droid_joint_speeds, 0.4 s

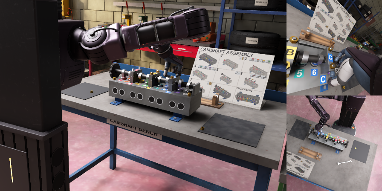R joints 134 66 -140 127 61 -81 105, 441 -316 163, 0 0 -100, 71 -70 0, 20, tips 11 17 90, 14 61 92, 6 37 56, -9 35 48, -19 35 44. Torso joints 641. Base. Camera -676 -611 445, 89 34 -31, 37 -93 5

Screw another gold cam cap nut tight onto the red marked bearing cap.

[0.22, 0.22, 0.06, 0.02, 0.09, 0.08, -0.60, 0.77, 0.002, 0.003, -0.001, 0.000, 0.000, 0.000, 0.000, -0.002, 0.008, 0.000, 0.002, 0.007, 0.001, -0.003, 0.006, 0.000, 0.000, 0.000, 0.000]
